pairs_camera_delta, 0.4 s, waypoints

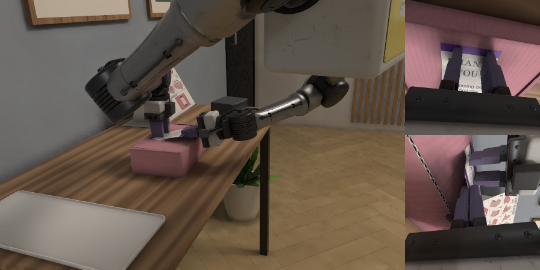R -46 -10 1020, -92 10 38, -22 -94 -28, 0. L -130 -12 1050, 3 94 35, 33 -34 88, 30. Base. Camera 1207, -5 -94 -34

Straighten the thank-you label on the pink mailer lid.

R: position x=+0 y=-2 z=-1 rotation rx=+0.1 ry=+0.0 rz=+0.0 grip=+14 | L: position x=+0 y=+4 z=+1 rotation rx=+0.0 ry=-0.3 rz=+0.3 grip=+1 | base forward=+0 left=+0 turn_left=+0.0
